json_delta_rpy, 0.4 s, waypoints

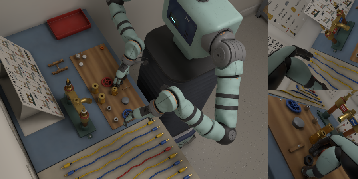R 302 -54 12, 0 0 -100, 94 35 1, 34, tips 13 16 104, 20 63 105, 6 62 105. L 410 254 245, 0 0 -100, -94 34 0, 81, tips 13 10 103, 18 -89 104, 3 -90 105. Base. Camera 813 695 1458, -32 -40 -86, -86 50 9

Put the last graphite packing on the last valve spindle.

{"right": {"position": {"x": 0.1, "y": -0.3, "z": -1.4}, "grip": 0.17, "thumb": {"thumb_x": 0.0, "thumb_y": 5.0, "thumb_z": 0.0}, "index": {"index_x": 0.0, "index_y": -6.0, "index_z": 0.0}, "middle": {"middle_x": 0.0, "middle_y": -6.0, "middle_z": 0.0}}, "left": {"position": {"x": 0.2, "y": 0.2, "z": -0.2}}, "base": {"forward": -0.1, "left": 0.0, "turn_left": 0.0}}
